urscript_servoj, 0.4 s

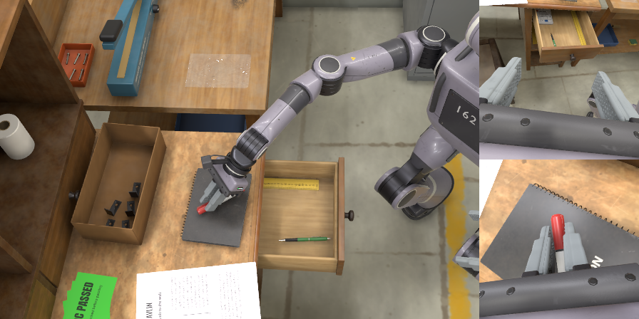R joints 96 24 -95 35 -101 53 27, 754 -338 171, 67 -10 -73, -18 -98 -2, 17. L joints 82 46 -31 98 -74 90 -5, 457 184 382, 32 -76 -57, -90 -44 8, 94. Torso joints 129. Camera 1052 310 1534, -28 -44 -86, -76 64 -8
servoj([1.6770, 0.4191, -1.6629, 0.6191, -1.7696, 0.9243, 0.4767]) # right
rq_move(209) # right
servoj([1.4341, 0.7997, -0.5370, 1.7036, -1.2951, 1.5642, -0.0811]) # left
rq_move(0) # left
set_torso([0.129])

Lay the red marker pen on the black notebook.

servoj([1.6631, 0.4188, -1.6646, 0.6145, -1.7727, 0.9079, 0.4774]) # right
rq_move(254) # right
servoj([1.4347, 0.7981, -0.5384, 1.7013, -1.2962, 1.5644, -0.0819]) # left
